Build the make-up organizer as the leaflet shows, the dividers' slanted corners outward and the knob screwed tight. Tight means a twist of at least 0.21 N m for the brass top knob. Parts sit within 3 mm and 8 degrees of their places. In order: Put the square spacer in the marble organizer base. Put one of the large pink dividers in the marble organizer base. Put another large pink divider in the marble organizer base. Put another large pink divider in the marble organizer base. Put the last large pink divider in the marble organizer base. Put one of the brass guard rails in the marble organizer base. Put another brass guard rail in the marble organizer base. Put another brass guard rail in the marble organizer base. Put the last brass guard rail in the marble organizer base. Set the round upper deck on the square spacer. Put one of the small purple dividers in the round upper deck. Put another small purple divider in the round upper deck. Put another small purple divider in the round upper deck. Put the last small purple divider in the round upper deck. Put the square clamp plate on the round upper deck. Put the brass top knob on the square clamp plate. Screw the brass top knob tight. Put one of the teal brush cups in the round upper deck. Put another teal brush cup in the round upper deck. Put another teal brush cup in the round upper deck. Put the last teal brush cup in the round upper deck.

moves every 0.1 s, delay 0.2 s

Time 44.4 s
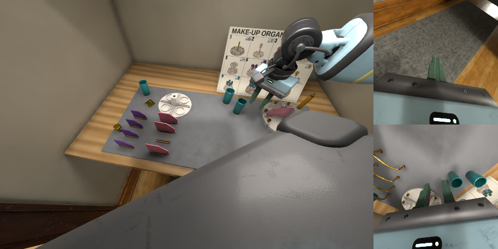C556 R561586330501600500428500569028e631535292 L470725138535557426409500457000e430619184 E475556

R435504482500457500500e451482543
R436504479499457501500
R436504476499456501500
R438505474500457500500
R439505474500457501500e433494525
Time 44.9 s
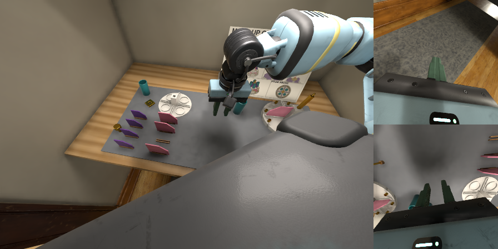C556 R526588319501600500400500494028e606527316 L470724138535557426409500457000e429619184 E475556

R438505473500456501500e431495518
R438504472500457501500e429498512
R439504472500458501500e430502506
R443505475500460501500e435504500
R450506478500464500500e443505496
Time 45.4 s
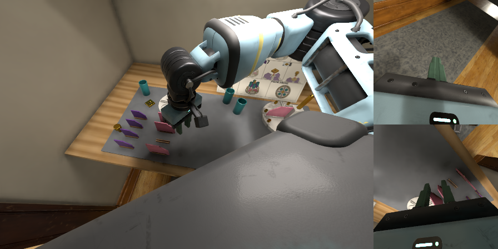C556 R493591305501600500436500423028e569524328 L470725138535557426410500457000e430619184 E475556

R463510484500474500500
R476515490500484501500
R488515495500492501500
R496511499
R500506500
